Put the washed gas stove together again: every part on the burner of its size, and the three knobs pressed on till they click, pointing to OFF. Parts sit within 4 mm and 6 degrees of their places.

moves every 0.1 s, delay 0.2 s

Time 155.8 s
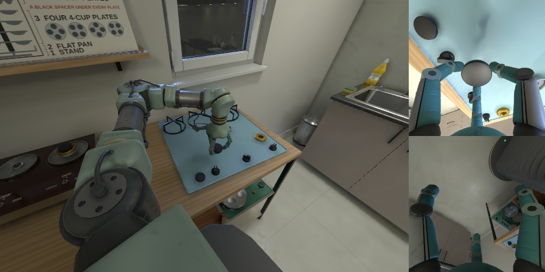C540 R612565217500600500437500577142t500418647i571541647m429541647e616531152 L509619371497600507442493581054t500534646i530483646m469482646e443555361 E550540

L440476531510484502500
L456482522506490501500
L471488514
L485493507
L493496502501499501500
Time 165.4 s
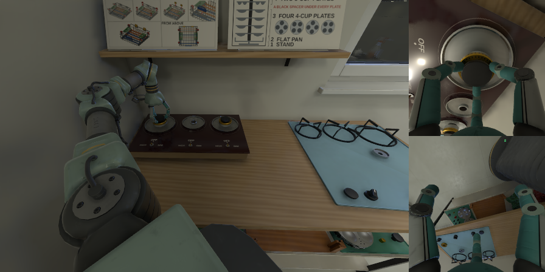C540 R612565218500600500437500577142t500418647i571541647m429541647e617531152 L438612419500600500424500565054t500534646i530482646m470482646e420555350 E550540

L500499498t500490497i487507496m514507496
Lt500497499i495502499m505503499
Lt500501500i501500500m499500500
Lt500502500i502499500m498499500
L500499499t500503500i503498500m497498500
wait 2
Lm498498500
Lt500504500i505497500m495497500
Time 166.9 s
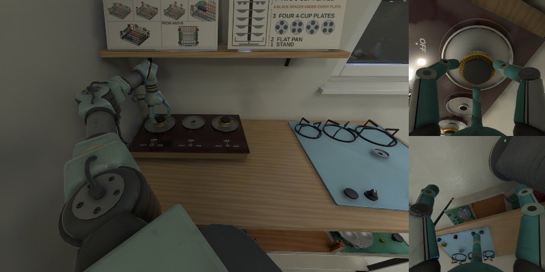C540 R612565218500600500437500577142t500418647i571541647m429541647e617531152 L438611418500600500424500565072t500543646i539477647m461477647e419555350 E550540

L501496470500506500500
L502496469500507500500
Re501500503 L503496469500509500500e480506484
L504493469500510500500
L507489470500511500500
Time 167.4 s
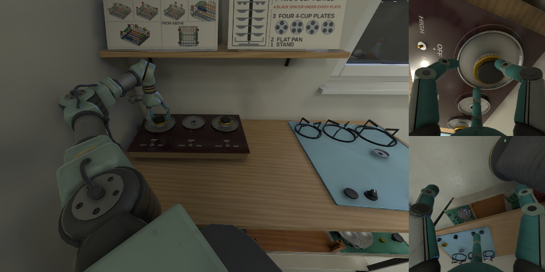C540 R612565218500600500437500577142t500418647i571541647m429541647e617531152 L438609409500600500428500569076t500546646i540477647m460477647e411556344 E550540

L511486470500511499500
L521484470499510499500
L534485470499510500500
L499499499500500500500
hold
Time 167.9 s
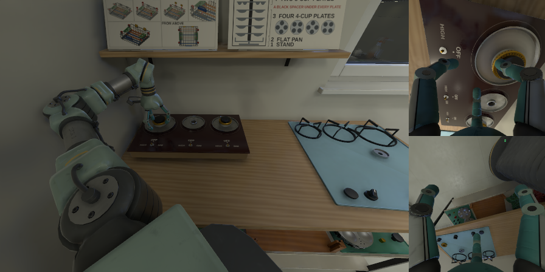C540 R612565218500600500437500577142t500418647i571541647m429541647e617531152 L441606399500600500438500578076t500546646i540477647m460477647e405558339 E550540

hold
hold
hold
L507498498500501500500
L517498497500502500500
L536500493500504500500
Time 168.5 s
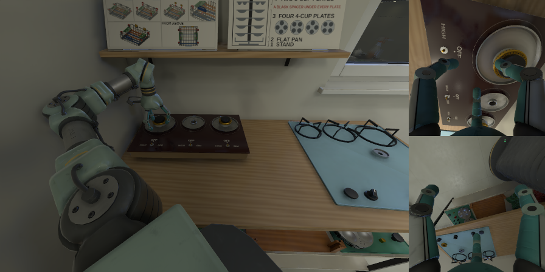C540 R612565218500600500437500577142t500418647i571541647m429541647e617532152 L441606399500600500438500578076t500546646i540477647m460477647e405558339 E550540

L553502487500506500500
L567505476500507500500
L571508465500507500500
L565510458500506500500
L554509457500505499500
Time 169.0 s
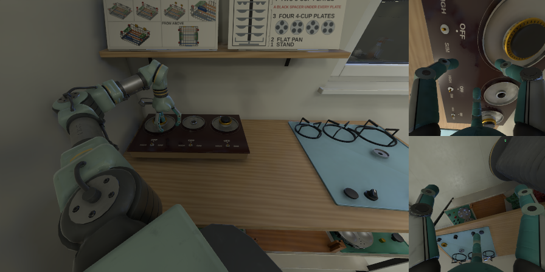C540 R612565218500600500437500577142t500418647i571541647m429541647e617532152 L457607395500600500442500582076t500546646i540477647m460477647e409557343 E550540

L537507464
L522503475
L511501486
hold
L501499497
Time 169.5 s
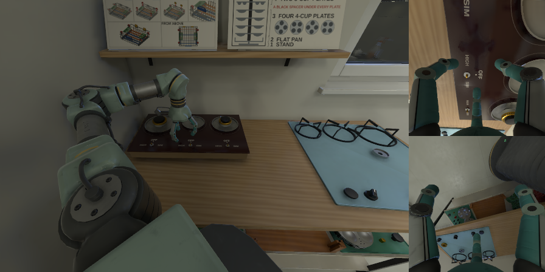C540 R612565218500600500437500577142t500418647i571541647m429541647e617532152 L474610382500600500447500585076t500546646i540477647m460477647e413556346 E550540

hold
hold
B503498497
B510492491
B521483481
B532474470
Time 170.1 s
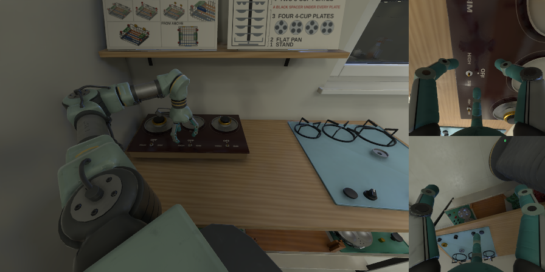C540 R612565218500600500437500577142t500418647i571541647m429541647e617532153 L475610381501600500447500585076t500546646i540477647m460477647e413556346 E550540

B542466461
B549460455
L503498499500500501500 B552457453
B551457452
B548459454
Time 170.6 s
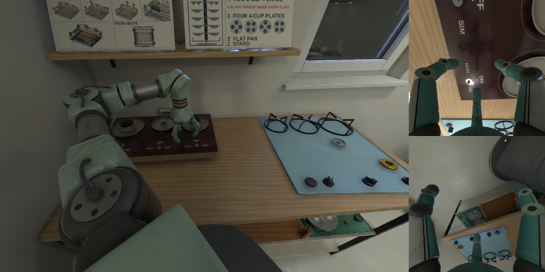C540 R613566217500600500437500577142t500418647i571541647m429541647e615532153 L476610381500600500447500585076t500546646i540477647m460477647e409556345 E550540

B543464459
B536471467
B526479476
B514488487
B507495494
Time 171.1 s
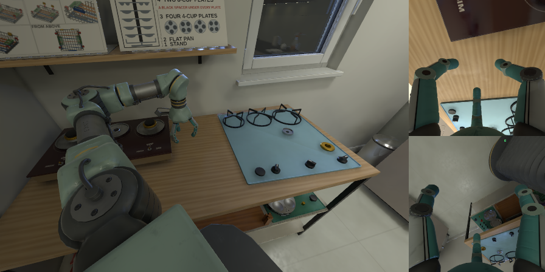C540 R611566217499600500437500577142t500418647i571541647m429541647e614531153 L474610381500600500447500585076t500546646i540477647m460477647e408556345 E550540

B510498492
B521496484
B533492475
B544488469
B551485463
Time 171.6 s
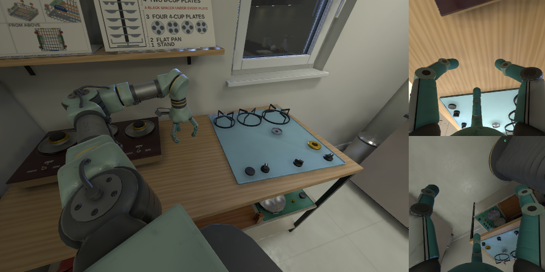C539 R613564218501600500437500577142t500418647i571541647m429541647e619532153 L476610382501600500447500585076t500546646i540477647m460477647e414556346 E551540

B556484460
B557483458
B556484458
B553485460
B547487464
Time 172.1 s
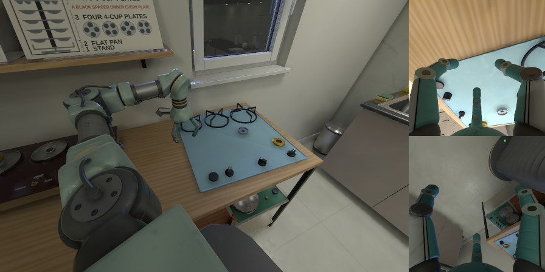C540 R612566218499600500437500577142t500418647i571541647m429541647e614532152 L475610381500600500447500585076t500546646i540477647m460477647e409556344 E550540

B540489470
B530491477
B520495485
hold
hold
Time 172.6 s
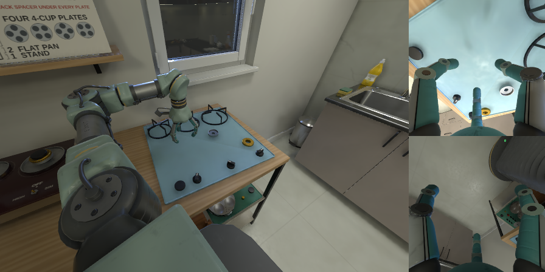C540 R611566217499600500437500577142t500418647i571541647m429541647e614531151 L474610381500600500447500585076t500546646i540477647m460477647e410556344 E550540

hold
hold
hold
hold
hold
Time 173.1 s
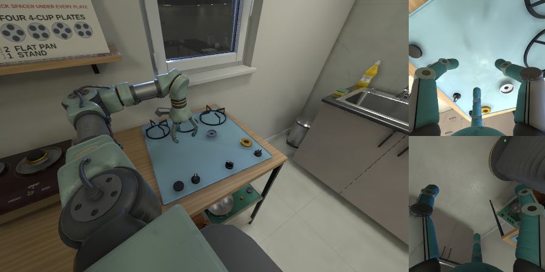C540 R612565218500600500437500577142t500418647i571541647m429541647e618532152 L475610381501600500447500585076t500546646i540477647m460477647e414556346 E550540

hold
hold
hold
hold
hold
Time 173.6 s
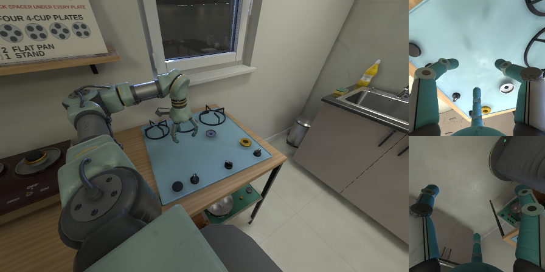C540 R612565218500600500437500577142t500418647i571541647m429541647e617532152 L474610381500600500447500585076t500546646i540477647m460477647e413556346 E550540

L501499500
L505501504
L512504511
L525509524
L538515537
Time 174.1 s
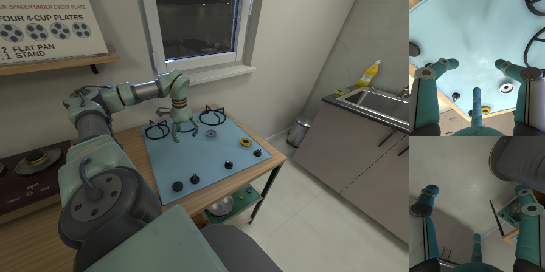C540 R612565218500600500437500577142t500418647i571541647m429541647e617532152 L475611382500600500447500585076t500546646i540477647m460477647e414556347 E550540

L549519547
L554522552
L554522552
L551521549
L544518542
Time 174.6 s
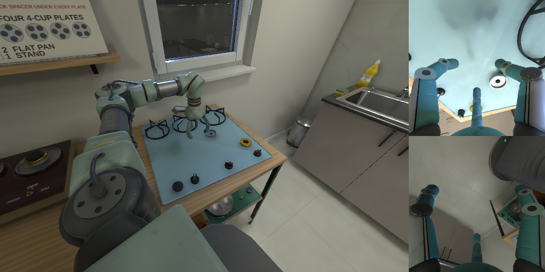C540 R612565218500600500437500577142t500418647i571541647m429541647e617531152 L490617397500600499447501585076t500546646i540477647m460477647e430555356 E550540

L537514535
L528510526
L520507519
L513504512
hold
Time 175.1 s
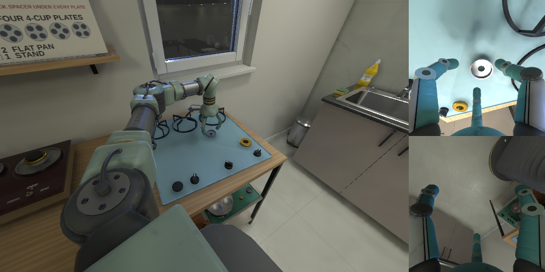C540 R612565217500600500437500577142t500418647i571541647m429541647e616531152 L505624412500600499447501585076t500546646i540477647m460477647e453558363 E550540

L503499503
hold
hold
L500499499
hold
hold
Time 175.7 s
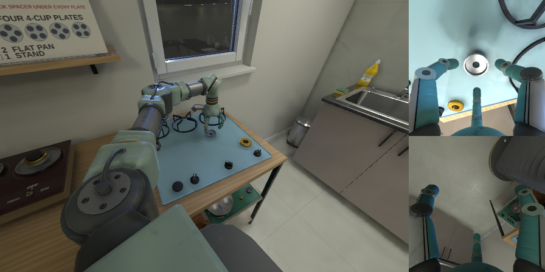C540 R612565217500600500437500577142t500418647i571541647m429541647e616531152 L508625415500600500447500585076t500546646i540477647m460477647e459559364 E550540

L500502498
L500506498
L500514497
L499520498
L499523498
L499522498t500496500i496502500m504502500
L500517498t500495500i496503500
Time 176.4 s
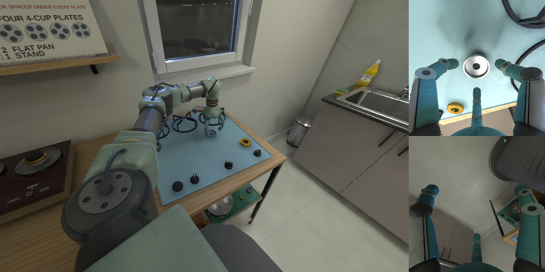C540 R612565217500600500437500577142t500418647i571541647m429541647e616532152 L508628414500600500447500585076t500546646i540477647m460477647e459561364 E550540

L500511498i496503500m504502500
Li496502499m504502499
Lt500491498i489506497m512507497
Lt500497500i495502499m505503499
Lt500492499i490506498m510506498
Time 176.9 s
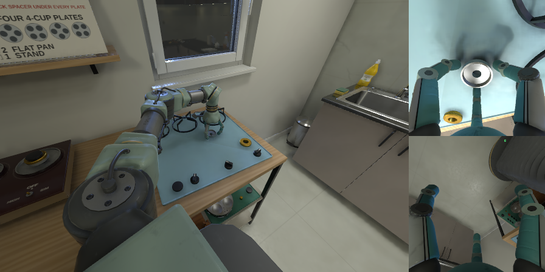C540 R612565217500600500437500577142t500418647i571541647m429541647e616531152 L508635414500600500447500585066t500541646i536480647m464479647e460564363 E550540

Lt500488498i485508496m514508496
Lt500483495i480512493m520511493
Li481511493
Lt500485495
hold
Lm519511493
hold
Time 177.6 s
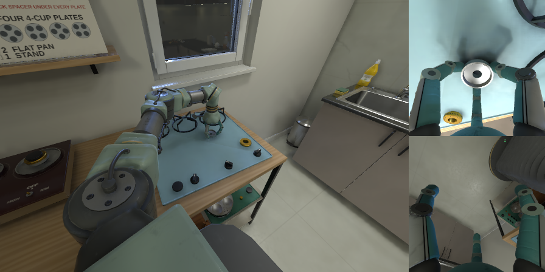C540 R612565217500600500437500577142t500418647i571541647m429541647e616531152 L508635414500600500447500585054t500535646i530483645m470483645e460564363 E550540

hold
L499494499
L499488498
L496474493501500501500
L494459486501498501500
L489442474504495503500
L485432465507492505500e466465495
L484430461509490507500
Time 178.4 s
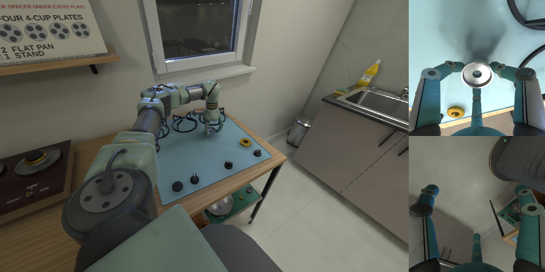C540 R611565217500600500437500577142t500418647i571541647m429541647e616531152 L507628412499600501446499584054t500535646i530483645m470483645e458561363 E550540

L484437463509490507500
L488452472
R500499499 L492468481
L496483490501498501500
hold
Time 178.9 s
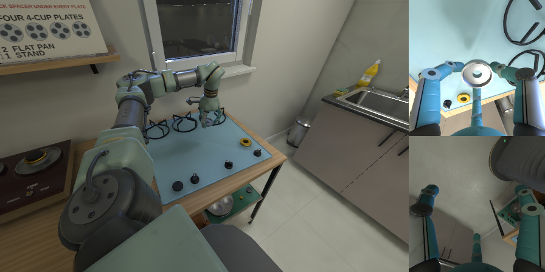C540 R612565218500600500437500577142t500418647i571541647m429541647e617531152 L502605401492599511438487577054t500535646i530483645m470483645e445550361 E550540

hold
hold
hold
B497501503
B487503510
B472506521
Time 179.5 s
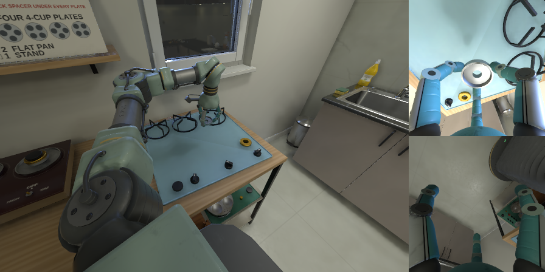C540 R612565217500600500437500577142t500418647i571541647m429541647e616531152 L501602399491599511437486577054t500535646i530483645m470483645e444548360 E550540

B458509533
B446511542
Li481510494 B439513548
B435513550
B437513549
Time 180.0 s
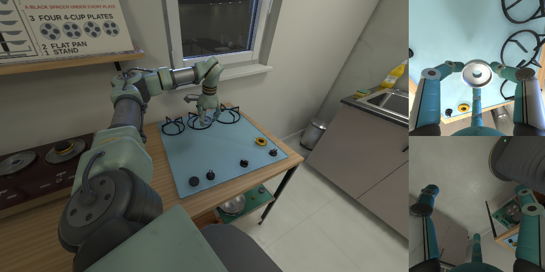C540 R610565216500600500436500577142t500418647i571541647m429541647e614531150 L500602398491599511437486576054t500535646i530483645m470483645e440548359 E550540

B442511545
B452510538
B464507529
B479505517
L502499500500500501500 B490503508
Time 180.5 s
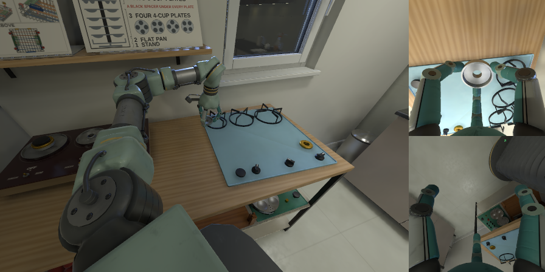C540 R612565218500600500437500577142t500418647i571541647m429541647e618531152 L502602399492599511437487577054t500535646i530482646m470483645e446548361 E551540

B490507510
L502500501 B480515520
B466525532
B456532541
B448536548
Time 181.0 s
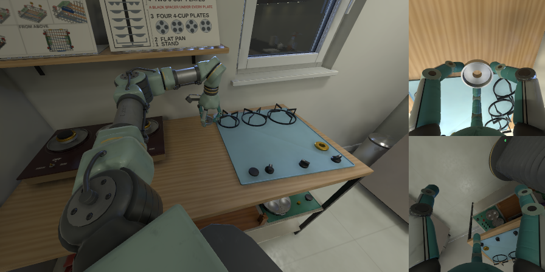C540 R611566218499600500437499577142t500418647i571541647m429541647e613531152 L501603399490599511438485577054t500535646i530482646m470483645e441548361 E550540

B445537551
B446536550
B452533546
B460528539
B471521529
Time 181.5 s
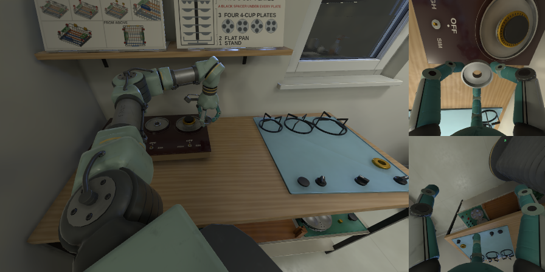C540 R612564217501600500437501577142t500418647i571541647m429541647e618531151 L502603399492599511437487577054t500535646i530482646m470483645e445548360 E551540

B483513517
hold
hold
hold
hold
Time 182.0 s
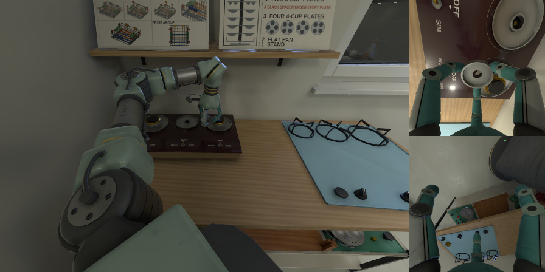C540 R613565217500600500437500577142t500418647i571541647m429541647e619532152 L503603399491599511437486577054t500535646i530482646m470483645e447548361 E551540

hold
hold
hold
hold
hold
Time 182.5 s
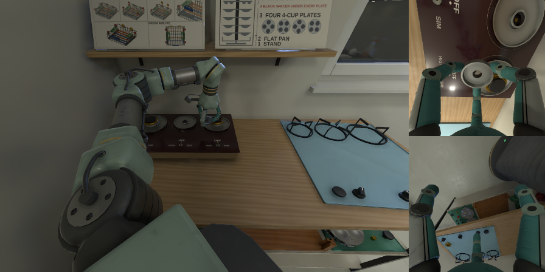C540 R611565217500600500437500577142t500418647i571541647m429541647e616531152 L501602399491599511437486577054t500535646i530482646m470483645e443548360 E550540

hold
hold
hold
hold
L494502503
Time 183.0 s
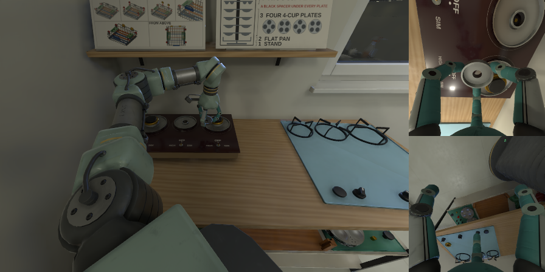C540 R612565218500600500437500577142t500418647i571541647m429541647e616531152 L501603399491599511437486577054t500535646i530482646m470483645e444548361 E550540

L488507508
L475514518
L464518528
L456517537i481511492
L456514542
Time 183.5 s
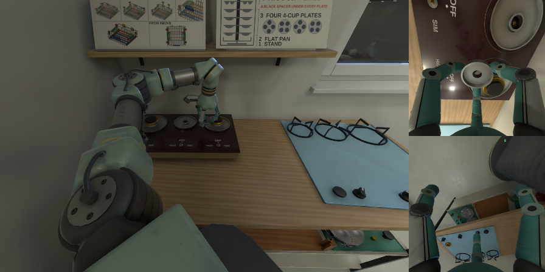C540 R612565217500600500437500577142t500418647i571541647m429541647e616531152 L499604401491599511437486577054t500535646i530482646m470483645e442549360 E550540

L463507542
L471503539
L481498531
L488496523501500500500
L493495514
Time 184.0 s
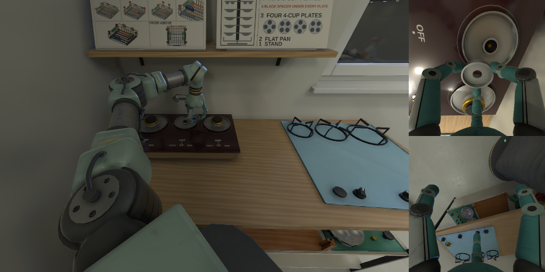C540 R612565217500600500437500577142t500418647i571541647m429541647e617531152 L485610416491599510437487577053t500535646i529482645m470483645e440551359 E550540

hold
L498496503
hold
hold
hold
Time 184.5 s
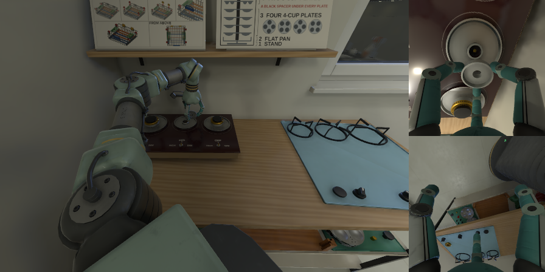C540 R612565217500600500437500577142t500418647i571541647m429541647e616531152 L481609422491599510437486577053t500535646i529482645m470483645e443551360 E550540

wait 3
L494500497
L489503496
L480508495
L475512494
L476512494
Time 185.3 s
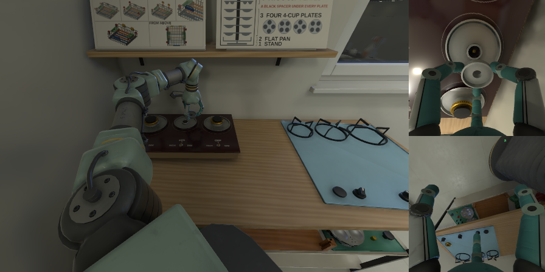C540 R612565217500600500437500577142t500418647i571541647m429541647e616531152 L480609422491599511437486577053t500535646i529482645m470483645e442551360 E550540

L482511495
L490508497
L495506498
L498505498
L500504499
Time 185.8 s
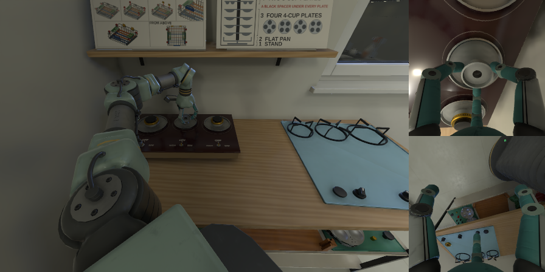C540 R612565217500600500437500577142t500418647i571541647m429541647e617531152 L473614421491599511437486577053t500535646i529482645m470483645e436553358 E550540

L501503497
L502502496
L503501495
L502501495
L501502497497500497500
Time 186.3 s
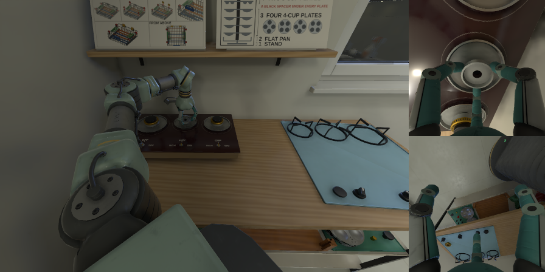C540 R612565217500600500437500577142t500418647i571541647m429541647e617531152 L473616421491599511437486577053t500535646i529482645m470483645e435554358 E550540

L499502499494500495500
L498503501491500493500
L497502502491500492500
L498501502493500494500
hold
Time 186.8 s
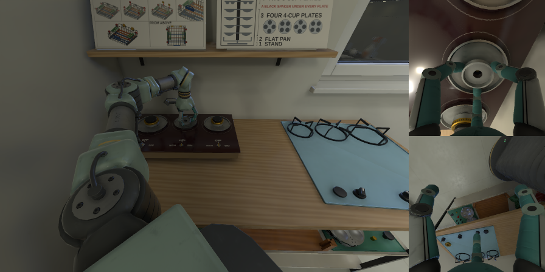C540 R612565217500600500437500577142t500418647i571541647m429541647e617531152 L473618420495600506437492577053t500536646i529483645m470483645e436555358 E550540

hold
hold
hold
hold
Lt500492498i491506497m510505497
Lt500501500i499500500m501500500
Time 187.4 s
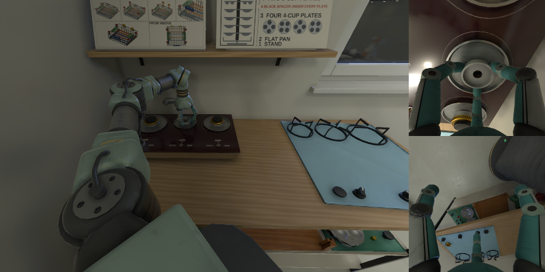C540 R612565217500600500437500577142t500418647i571541647m429541647e617531152 L473618421500600500436500577053t500536646i529483645m470483645e438555359 E550540

Lt500502500i501499500m499499500
Lt500503500i502499500m498499500
Lt500503500i502499500m497499500
Li502499500m498499500
Lt500501500i502499500m498499500
Li503498501m498498501
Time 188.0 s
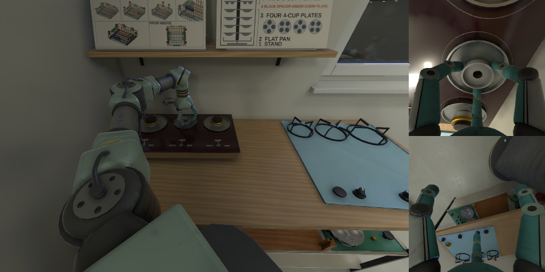C540 R612565217500600500437500577142t500418647i571541647m429541647e617531152 L473618421500600500436500577059t500539646i532482645m467482646e438555359 E550540

L499495498t500502501i504498501m497497501
L499491498t500503501i504498501
L501485497m498498500
L504478494
L510476487
L518478477500501500500m499500500
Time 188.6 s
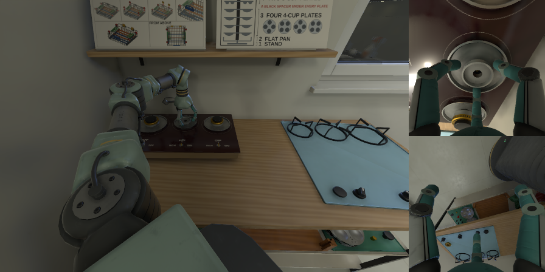C540 R612565217500600500437500577142t500418647i571541647m429541647e617531152 L472617421500600500436500577068t500543647i536479646m464479647e438555359 E550540

L527483467500502500500t500504500i504498500m496498500
L534489460500504500500
L540493456500506500500
L544495454500508500500
L550495452500509500500e510495503
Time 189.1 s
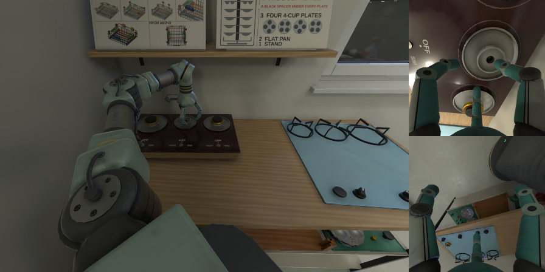C540 R612565217500600500437500577142t500418647i571541647m429541647e617531152 L479610413500600500438500578075t500546647i539478647m461477646e435553358 E550540

L557493452499510499500
L566491455499511499500
L573490461499511500500
L579492473499511500500
L583495487500511500500
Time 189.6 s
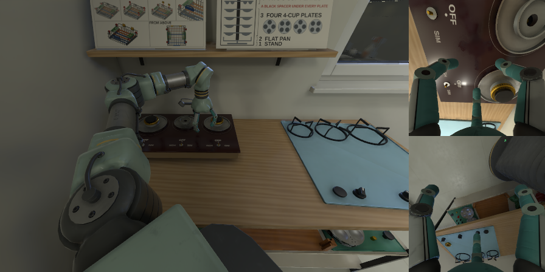C540 R612565218500600500437500577142t500418647i571541647m429541647e617531152 L498608397500600500447500585077t500547647i540477646m459476646e438551359 E550540

L585501500500510500500
L585508508500509499500
L579514509500507500500
L570517505500505499500
L554515500
